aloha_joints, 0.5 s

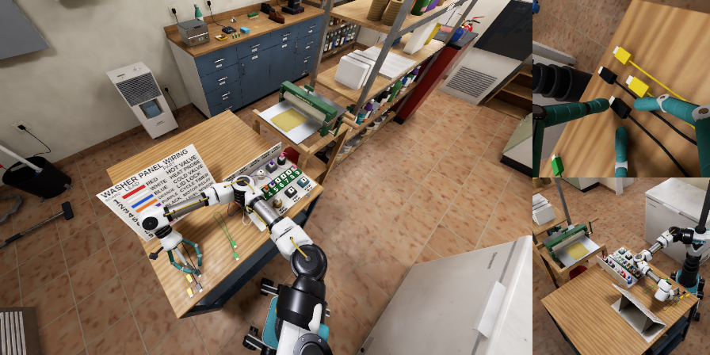R joints 89 38 -72 92 126 -103 92, 509 -84 21, -61 36 -71, 61 -36 -71, 35, tips 0 -23 199, 21 12 199, -21 12 199. Torso joints 195. Base. Head -71 56. Camera 184 -74 901, 17 -53 -83, -95 -32 0
[1.558, 0.671, -1.260, 1.610, 2.199, -1.794, 1.601, 0.20, 0.000, -0.023, 0.199, 0.021, 0.012, 0.199, -0.021, 0.012, 0.199, 0.195, 0.000, 0.000, 0.000, -1.246, 0.975]

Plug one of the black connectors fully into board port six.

[1.542, 0.682, -1.263, 1.650, 2.192, -1.764, 1.619, 0.00, 0.000, -0.013, 0.197, 0.009, 0.005, 0.196, -0.009, 0.006, 0.195, 0.195, 0.000, 0.000, 0.000, -1.246, 0.975]
